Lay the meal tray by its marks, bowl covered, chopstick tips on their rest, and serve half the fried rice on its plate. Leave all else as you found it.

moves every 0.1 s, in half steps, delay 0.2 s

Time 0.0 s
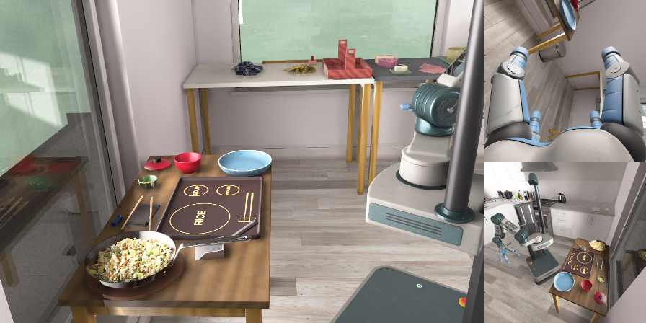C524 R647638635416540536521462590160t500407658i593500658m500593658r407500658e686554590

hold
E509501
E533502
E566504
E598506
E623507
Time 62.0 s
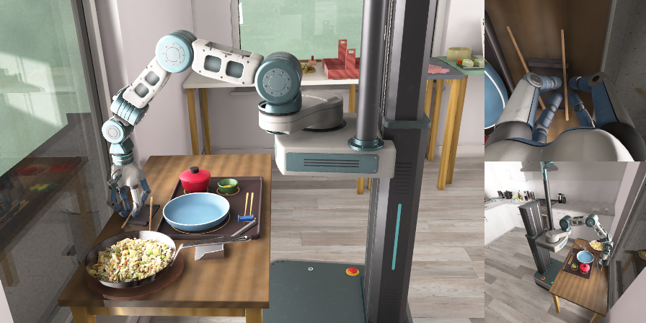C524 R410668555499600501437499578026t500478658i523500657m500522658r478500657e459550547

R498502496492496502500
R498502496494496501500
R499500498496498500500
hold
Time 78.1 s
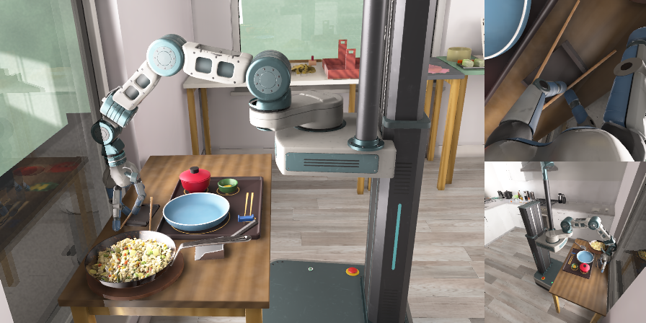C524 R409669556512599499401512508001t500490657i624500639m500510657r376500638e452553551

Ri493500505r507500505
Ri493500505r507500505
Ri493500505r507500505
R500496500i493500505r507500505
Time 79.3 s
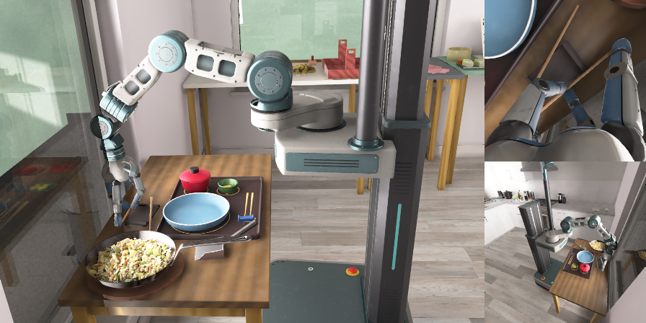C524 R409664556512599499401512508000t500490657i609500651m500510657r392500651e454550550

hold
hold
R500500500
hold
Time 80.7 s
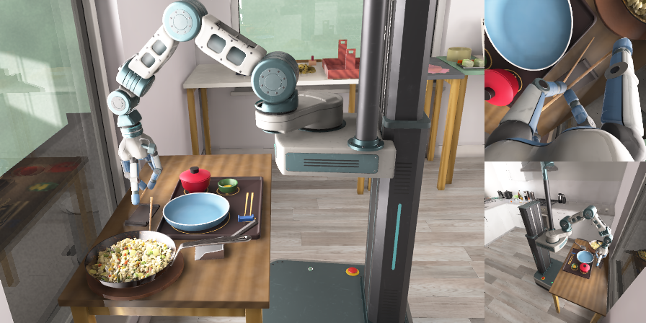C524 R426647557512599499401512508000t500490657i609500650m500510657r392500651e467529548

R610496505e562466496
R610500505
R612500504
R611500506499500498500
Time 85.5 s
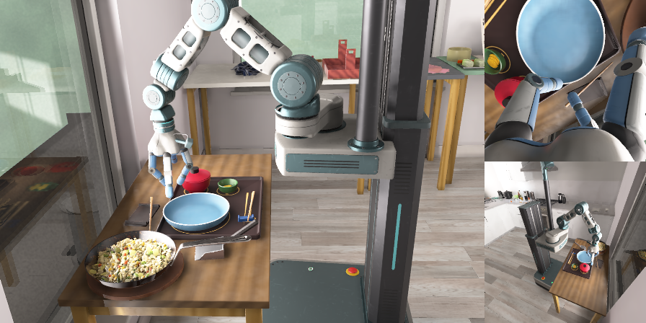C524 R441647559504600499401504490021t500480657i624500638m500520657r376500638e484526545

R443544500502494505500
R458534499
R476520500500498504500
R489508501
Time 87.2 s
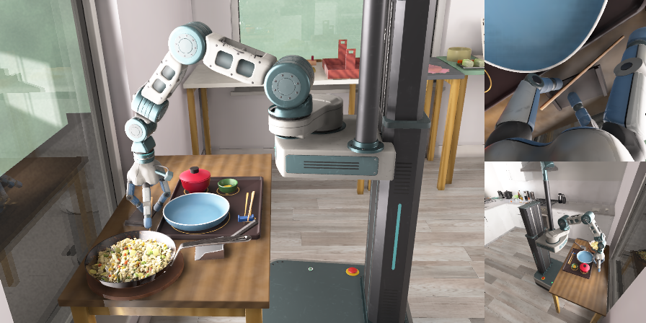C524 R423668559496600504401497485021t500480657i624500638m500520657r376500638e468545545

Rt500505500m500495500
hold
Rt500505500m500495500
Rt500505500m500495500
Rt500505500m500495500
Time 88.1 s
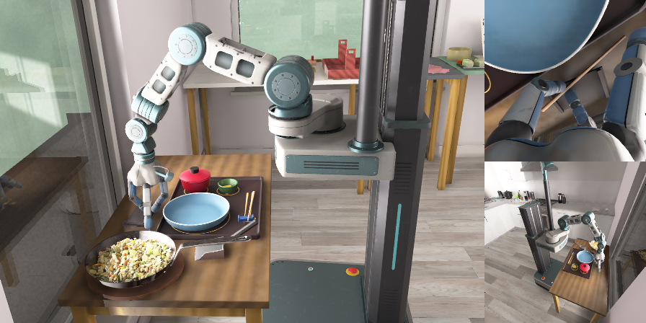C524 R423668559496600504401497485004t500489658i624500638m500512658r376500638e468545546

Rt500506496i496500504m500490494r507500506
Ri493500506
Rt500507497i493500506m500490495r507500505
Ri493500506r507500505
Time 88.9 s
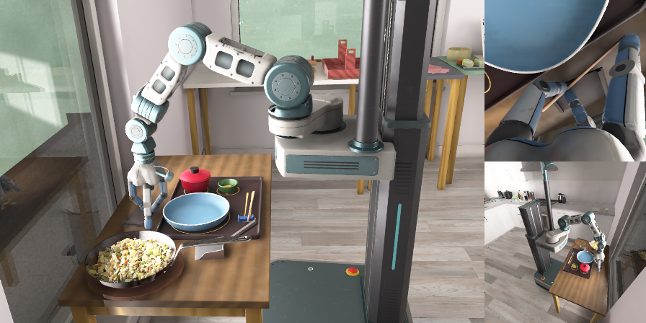C524 R423668559496600504401497485000t500491657i615500646m500510658r386500646e468545546

R500484500i494500504r507500504
R500476500t500504498i494500503m500492496r508500504
R498472501t500503499i496500502r505500503
R500470500t500504498i498500501m500494496r504500502
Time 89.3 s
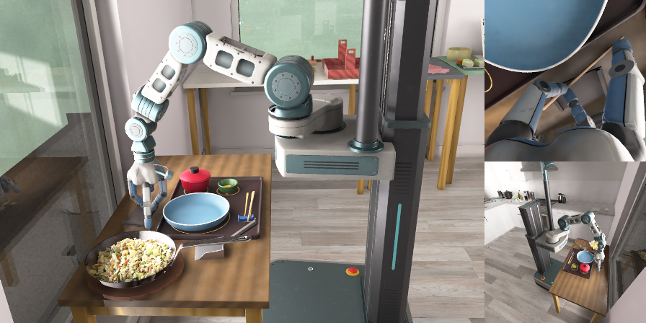C524 R424667559496600504401497485000t500493656i607500651m500506656r394500651e468544545

R500472500i496500502m500494496r503500502
R501480502i495500502m500493496
R500490500i496500502r502500501
R500498500i497500502r502500501
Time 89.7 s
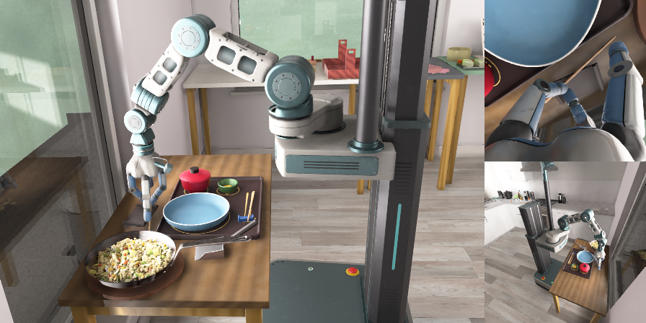C524 R424661559496600504401497485000t500493656i603500653m500507656r400500654e470540545

Rt500502499i498500501m500496498
Rt500501500i504500498m500498499r495500498
Ri507500496r493500496
Rt500498500i511500493m500501500r489500494
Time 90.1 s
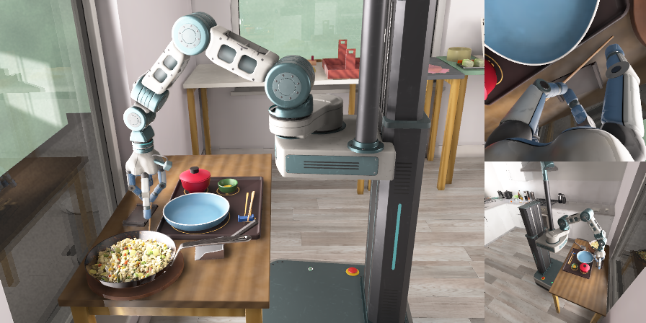C524 R423660559496600504401497485000t500493656i598500656m500508656r402500656e471539545

Rt500493500i515500491m500507500r485500491
Rt500489501i517500488m500510501r486500490
Rt500491501i516500488r486500490
hold
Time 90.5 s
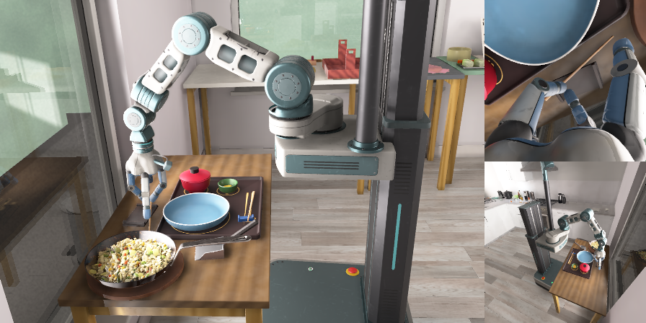C524 R423660559496600504401497485004t500488657i611500648m500511657r389500648e471539545

Rt500499500r494500494
Rr496500496
hold
R498502505
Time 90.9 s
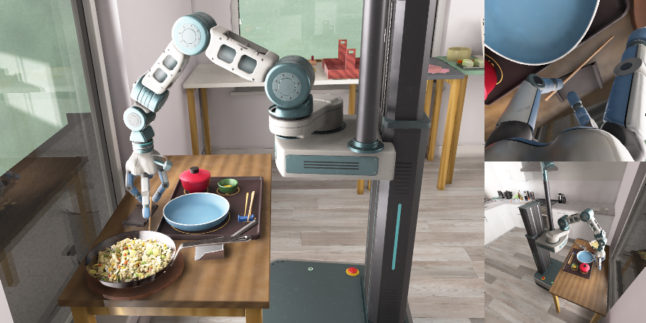C524 R423660559496600504401497485018t500481658i624500638m500518658r378500640e471539545

R496508511501500497500
R495510513503500497500
R494512511503498497500
R495512509
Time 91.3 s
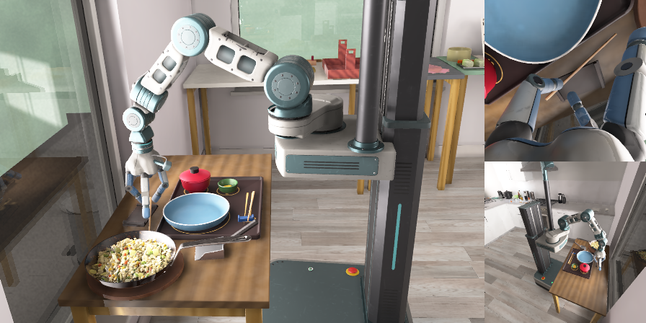C524 R423661560497600504401498485018t500481658i624500638m500518658r376500638e470540545

R495514509502500499500
R498518505502500499500
R499522503
R499524503
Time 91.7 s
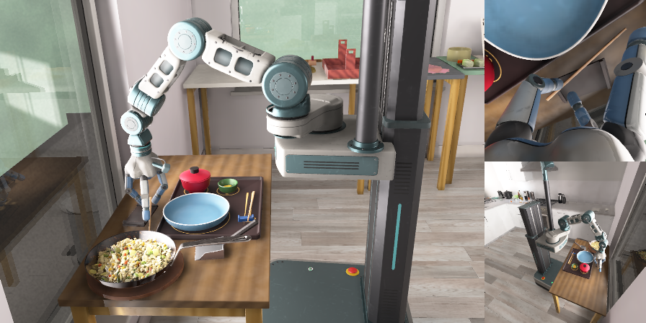C524 R422664562499600506401499484018t500481658i624500638m500518658r376500638e468543546

R499522503
R500512500
hold
hold
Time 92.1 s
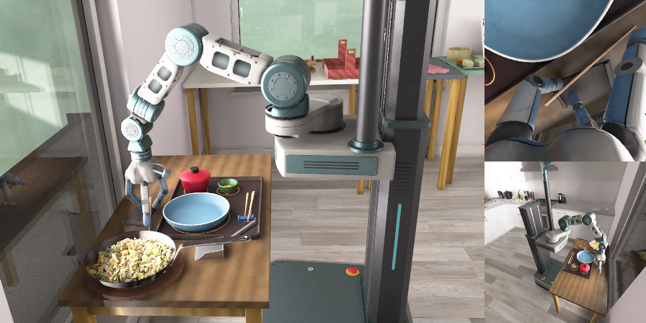C524 R422668562499600506401500484018t500481658i624500638m500518658r376500638e466546547

hold
Rt500506500m500495500
hold
Rt500506500m500494500
Rt500506500m500494500
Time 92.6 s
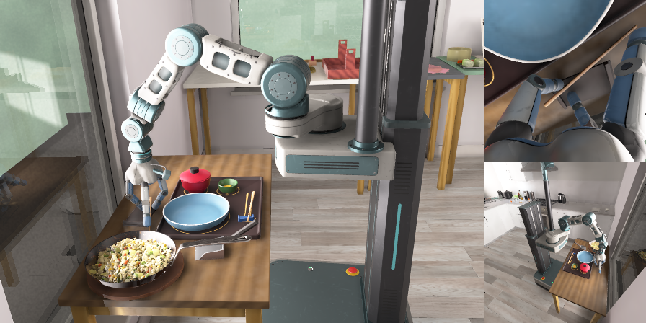C524 R422668562499600506401500484013t500484658i624500638m500516658r376500638e466546547

Rt500506500m500494500
Rt500506500m500494500
R500502500t500503498m500495497
Rt500505496i497500503m500490494r503500503
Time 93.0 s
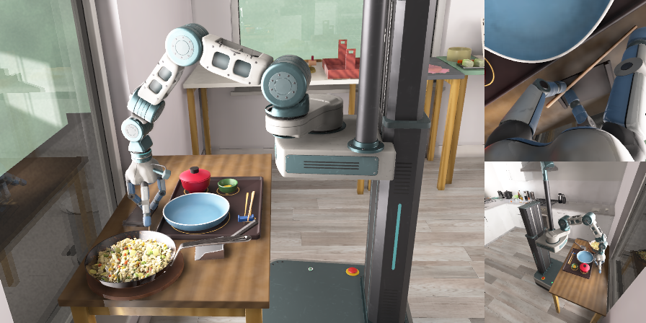C524 R422668562499600506401500484003t500490659i624500638m500512659r376500638e466546547

Rt500506495i493500506m500489493r507500506
Rt500508496i493500506m500488494r507500506
Ri493500506r507500506
Ri493500505r507500505
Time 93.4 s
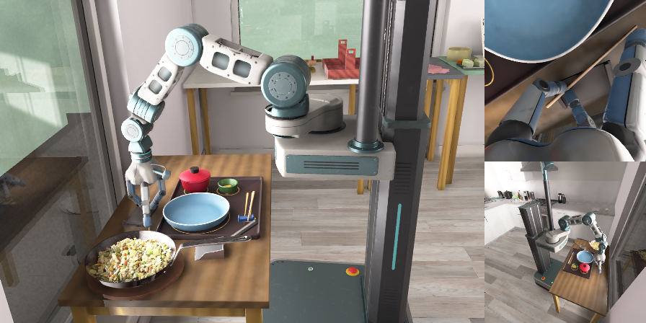C524 R422668562499600506401499484001t500490657i620500642m500510658r380500642e466546547

R500494500i493500505r507500505
R500486500i493500505r507500505
R500482500i493500505r507500505
R500482500i493500505r507500505
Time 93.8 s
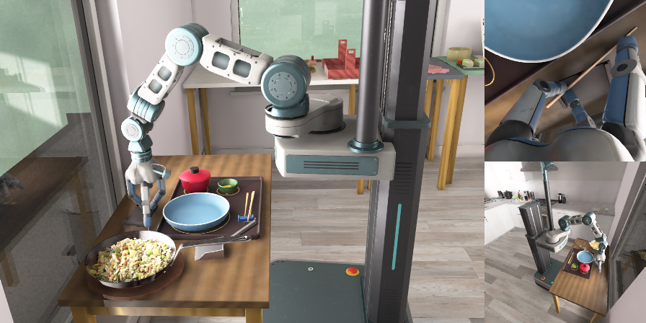C524 R422667562499600506401500484001t500491658i612500648m500511658r388500648e466546547

R500480500i495500503r504500502
R500480500i499500500r500500499
R500482500i502500499r497500498
R500484500i499500500r498500498
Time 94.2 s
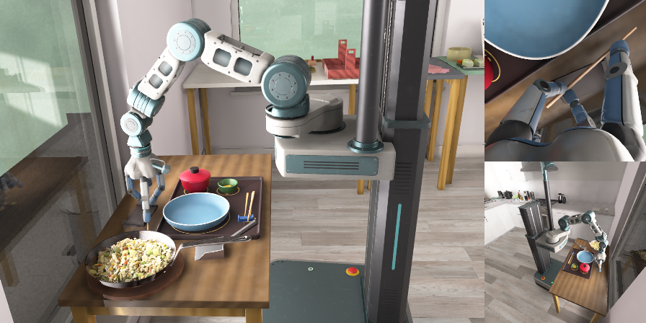C524 R422663562498600506401499484001t500491658i605500653m500511658r394500652e467543546

R500490500i497500502r503500502
Ri499500501r504500502
Rt500507497i498500501r505500503
Ri500500499
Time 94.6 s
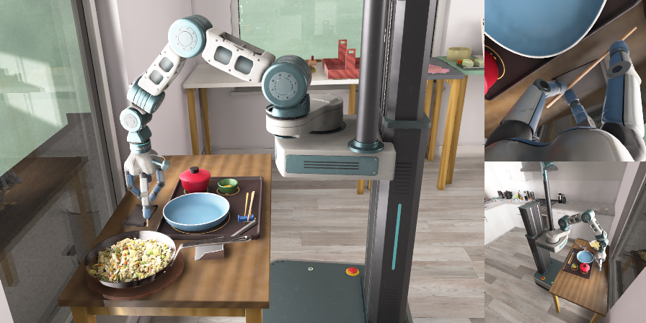C524 R422661562499600506401500484001t500491658i604500653m500511658r394500652e468541546

Ri502500499r503500501
R505494502499500498500i499500500
R517482503i497500502r502500501
R531466506499502498500i499500500r504500502
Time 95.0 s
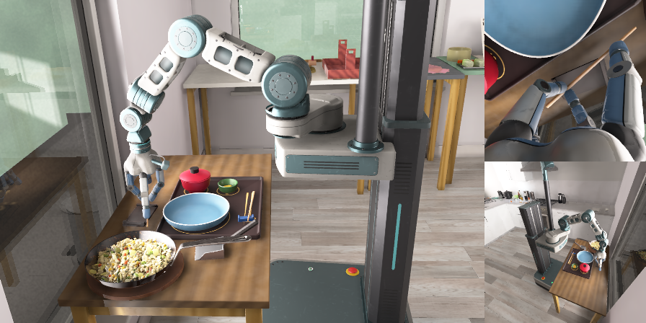C524 R422661562499600506401500484001t500491658i605500652m500511658r398500654e468541546

R546450505498504496500i498500501m500488493
R560440506498506495500
R572434509498508495500i497500501
R584444510497508493500
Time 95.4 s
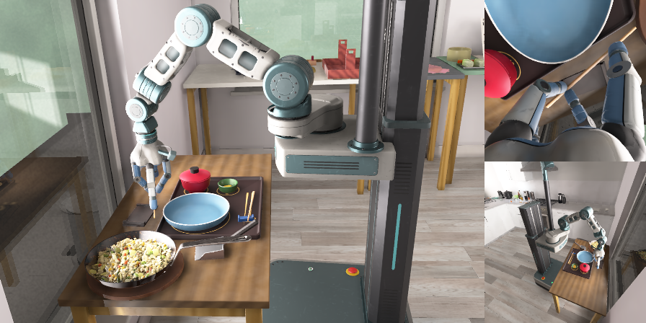C524 R429653563501600505401501486001t500491658i603500654m500511658r402500656e473535546

R594460512494508492500
R600480511494510492500i497500501
R604492512496510491500
R606500511495510489500
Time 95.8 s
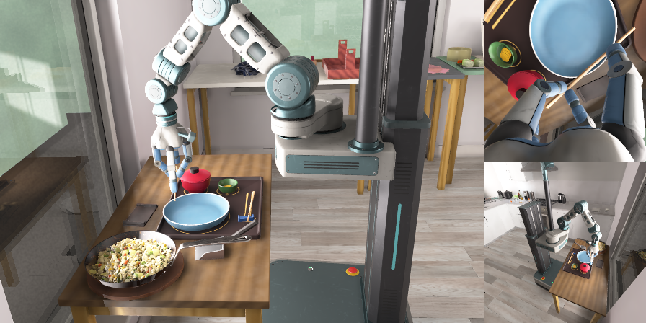C524 R447642565505600502400505491001t500491658i600500655m500511658r402500656e485523547

R605502513495510489500
R603512514496510491500
R598528512497508493500
R590544509497508493500
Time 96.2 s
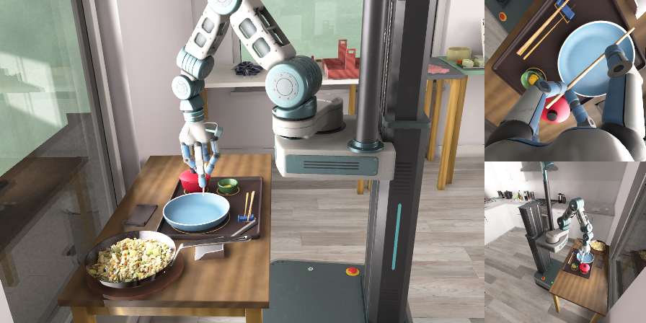C524 R470642568511599498401511498001t500491658i598500655m500511658r402500656e494517549

R581560509498508492500
R568564509498506492500
R552558507498504495500e489542543
R533548505498504496500
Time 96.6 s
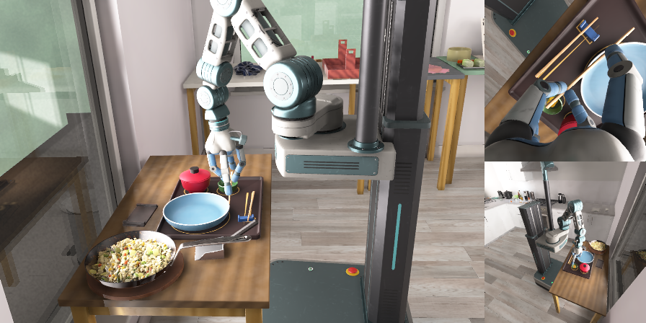C524 R488653570515599495401515504001t500491658i598500655m500511658r402500656e496519556

R521542502
R510540502
R504532500
R502522499
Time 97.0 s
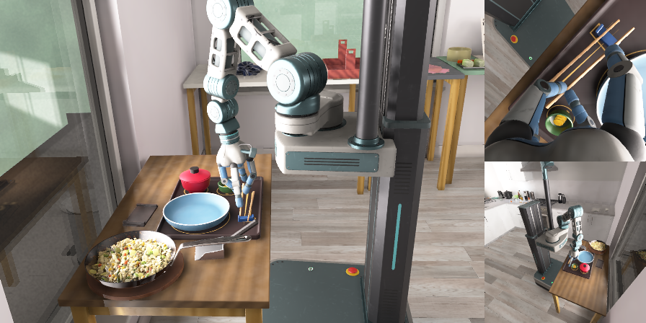C524 R494663570517598493402518506001t500491658i598500655m500511658r402500656e493527564

R498510501
hold
R500500500
hold
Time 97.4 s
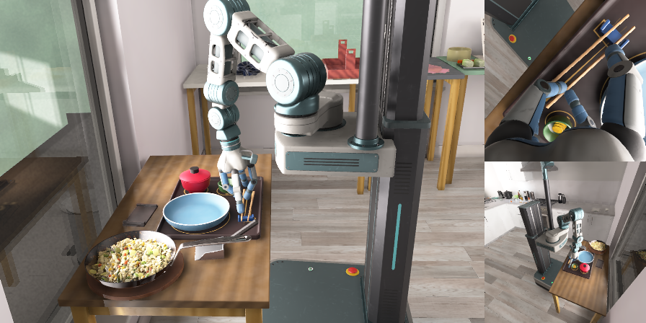C524 R495667570517598494402518506001t500491658i598500655m500511658r402500656e490532566

Rt500505497m500491495
Rt500502499m500497499
Rt500499500m500501500
Rt500497500m500503500
Rt500495500m500505500
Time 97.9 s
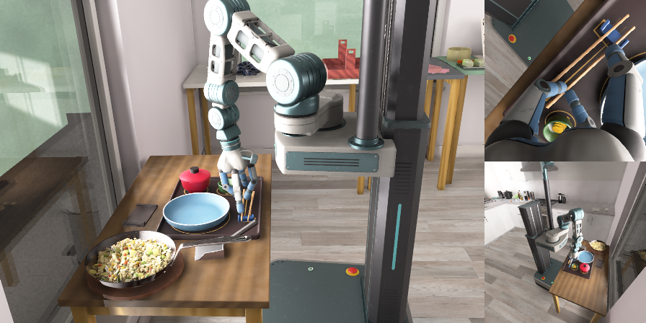C524 R495667570517598493402518506002t500491658i598500655m500512658r402500656e490532567

Rt500493499i510500495m500505499r487500493
Rt500496499i518500489m500503499r482500489
Ri521500487m500500499r481500488
Ri517500488r484500488
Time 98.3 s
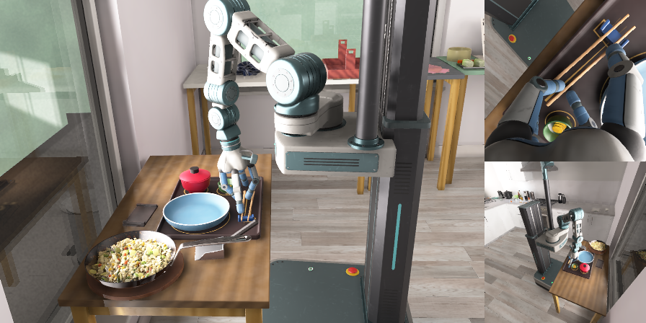C524 R495667570517598494402518506013t500485658i602500653m500516658r397500654e490532566

hold
Ri506500495r493500494
hold
hold
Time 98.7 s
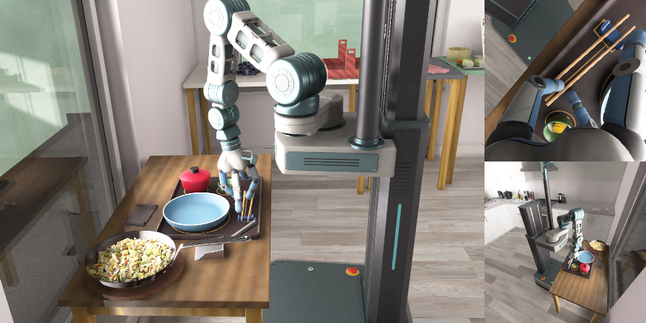C524 R495667570517598494402518506013t500484657i621500641m500516657r379500641e490532566

R500482500r499500499
R498464501
R495446502
R487438501
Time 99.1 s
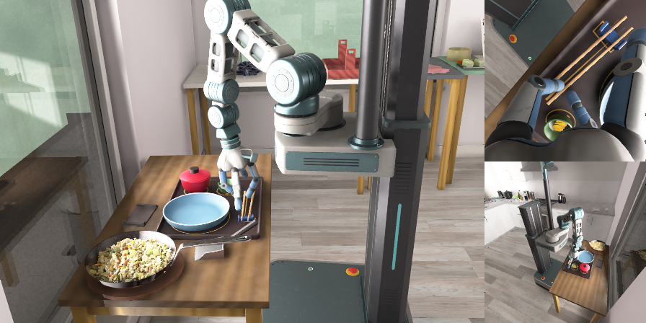C524 R495664570517598494402518506013t500484657i624500639m500516657r376500638e491530566

R475432503
R468432502
R470444503
R478460501
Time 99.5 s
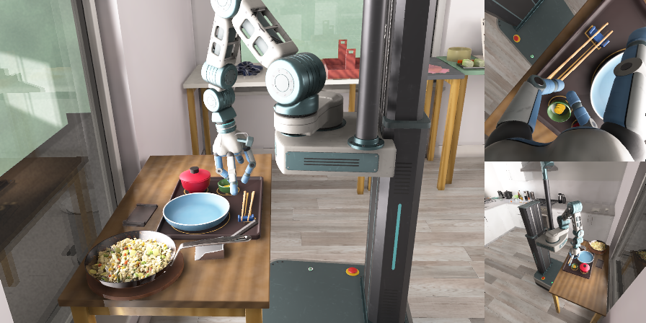C524 R491651571517598494402517506013t500484657i624500639m500516657r376500638e496520560

R487480501
hold
hold
hold
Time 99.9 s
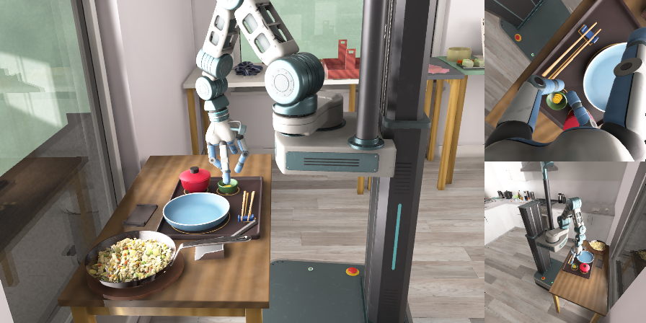C524 R487644571517598494402518506013t500484657i624500639m500516657r376500638e499515555

Rm500501500
Rt500489504i496500503m500511504r504500503
Rt500464508i487500510m500536508r514500511
Rt500439504i477500515m500561504r524500516
Rt500438497i474500515m500566497r526500516
Rt500456493i480500511m500549493
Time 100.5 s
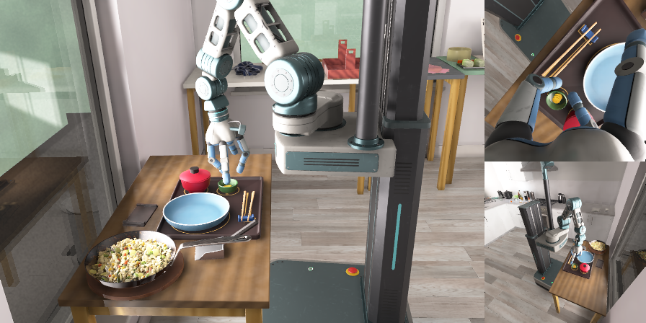C524 R487644571517598494402518506035t500472662i620500642m500526661r380500641e499515555

Rt500478494r511500505
hold
hold
R495494504503504503500t500505499i494500500m500495499r507500500
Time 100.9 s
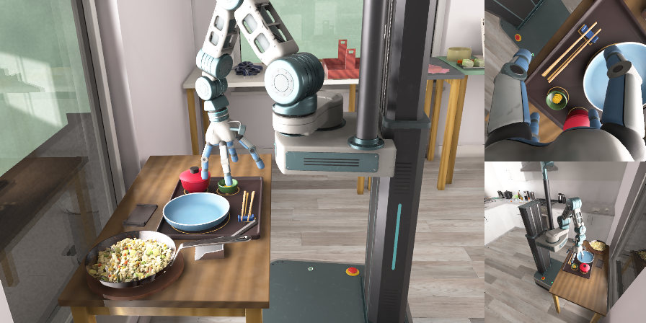C524 R487644571517598494402518506160t500409659i595500657m500590659r404500657e499515555

R491490509507510506500t500512500i488500500m500488499r513500500
R483486512511518510500r512500500
R479482516515524513500t500511500i489500500m500490500r512500500
R475480518516528517500t500511500i489500500m500489500r512500500
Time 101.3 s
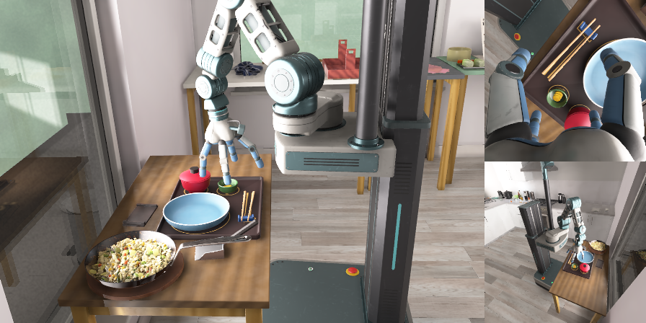C524 R486643572515599496402516509157t500412658i588500658m500588658r412500658e500514554

R477480517517528518500t500511500i489500500m500488500r512500500
R479482516515528519500t500511500i489500500m500489500r511500500
R481484515515528519500t500511500i489500500m500489500r511500500e528492479
R482486513514528520500t500511500i489500500m500489500r512500500
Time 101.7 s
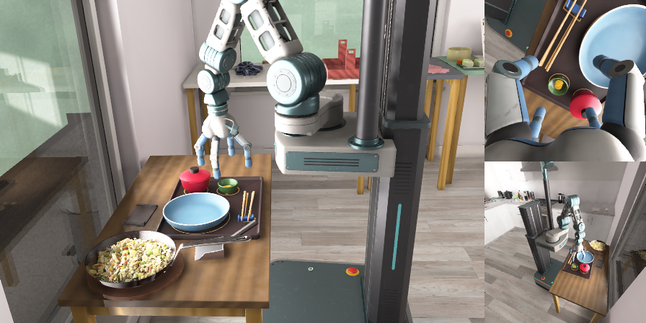C524 R481640576504600505404503529129t500427658i575500658m500575658r427500658e504511551

R483486512514528520500t500511500i489500500m500489500r512500500
R485488511512528521500t500511500i489500500m500489500r512500500
R487490510513528523500t500511500i489500500m500489500r512500500e527498481
R490490507513526523500t500512500i489500500m500488500r512500500e528502480
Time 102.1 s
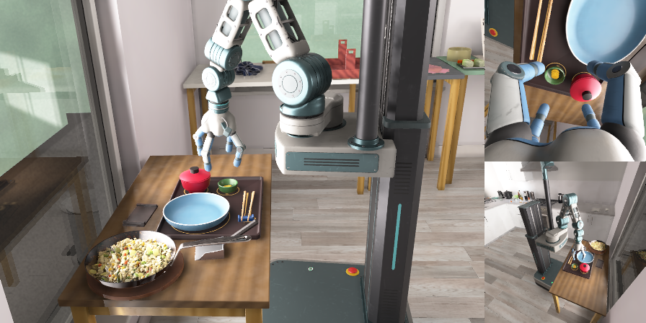C524 R477636579492598516413486547103t500440658i562500658m500562658r440500658e509509547

R490488507513526523500t500512500i488500500m500488500r512500500e524500480
R489490509511526524500t500513500i487500500m500488500r513500500e522504486
R489492509509526524500t500506500i487500500m500487500r511500500
R490490507507526525500t500506500i494500500m500494500r506500500
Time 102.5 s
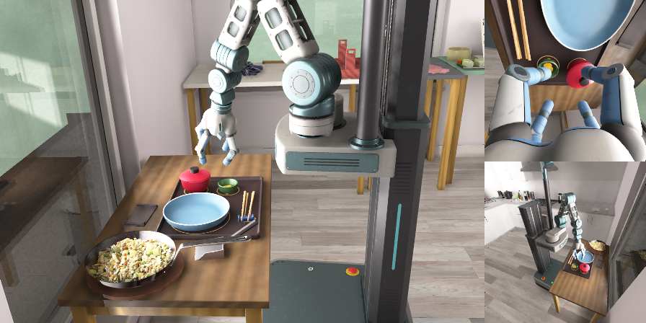C524 R474634581480594527428468561076t500454658i550500658m500549658r454500658e514509543

R488492508507526525500i494500500m500494500r503500500
R486492508508524527500t500505499i495500499m500496499r504500499
R488492508506524528500t500501500i497500500r501500500e505510491
R488490508504524529500m500498500e511512491
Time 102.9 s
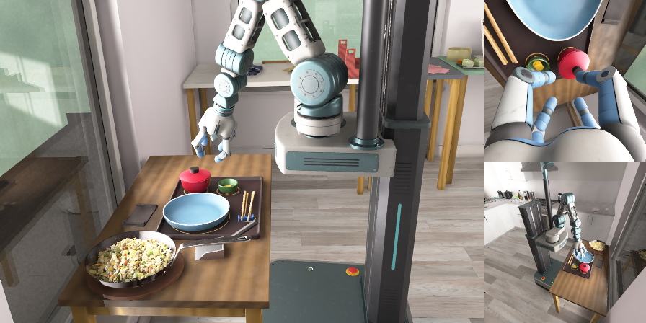C524 R471632583470588537448453571056t500463658i539500658m500539658r463500658e516510541

R489490509504522529500t500499500e506514493
R487490510505522531500e498516492
R483490512505522531500
R482486513503522531500
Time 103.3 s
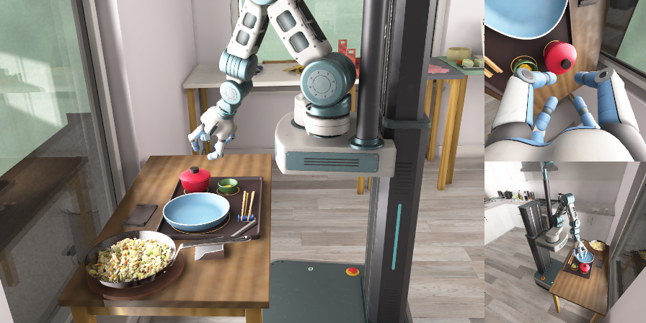C524 R469630585460579546472442576052t500464658i536500658m500535658r465500658e517512540

R481486515503522531500
R479484516503520531500
R477482517502518532500
R475482518501516530500
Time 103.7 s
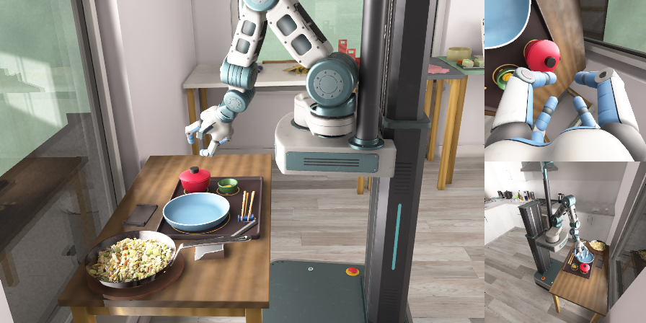C524 R465627588451568555498436577052t500464658i536500658m500535658r465500658e514515538

R477484517500516529500
R482488513501512522500
R486490508500508515500
R494494505502504508500
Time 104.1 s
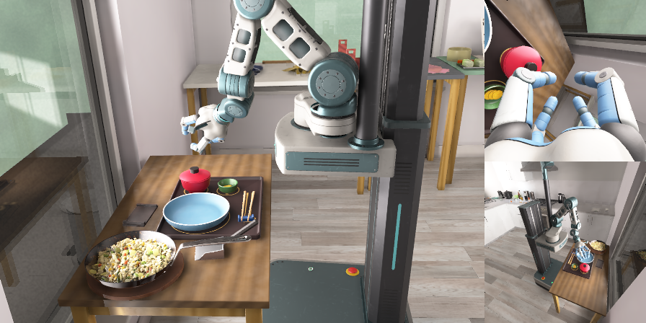C524 R460623592445556562521438576052t500464658i536500658m500535658r465500658e509520537

hold
hold
hold
hold
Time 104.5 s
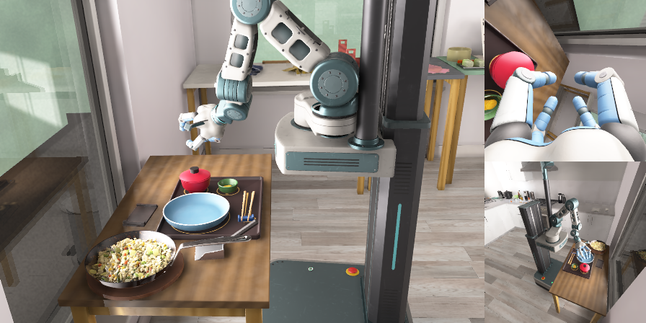C524 R458622593443552564529440574052t500464658i536500658m500535658r465500658e508522536

R501500502e482496504
Re475496503
hold
hold
hold
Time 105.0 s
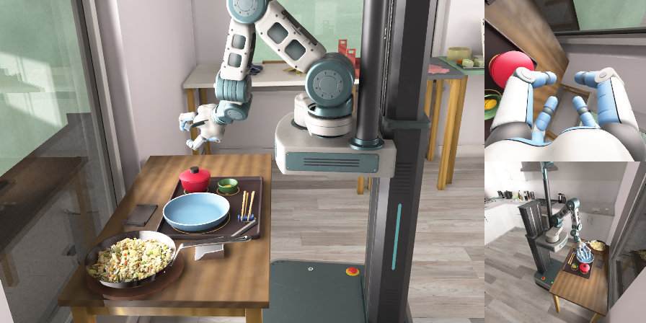C524 R458622593444552564528439574052t500464658i536500658m500535658r465500658e505521536

hold
hold
B499500504
B496500512
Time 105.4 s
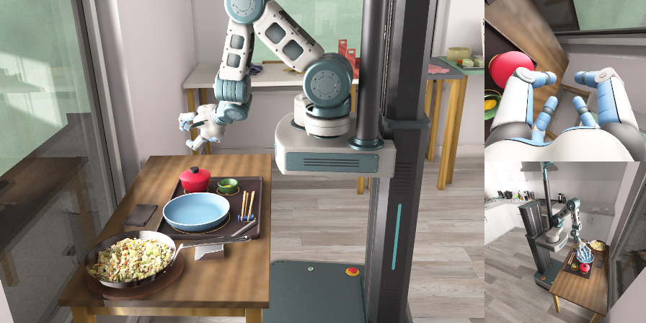C524 R458622593444552564528439574052t500464658i536500658m500535658r465500658e504521536

R500500500 B493500524
B491500534
R499500498 B488499544
B485499552
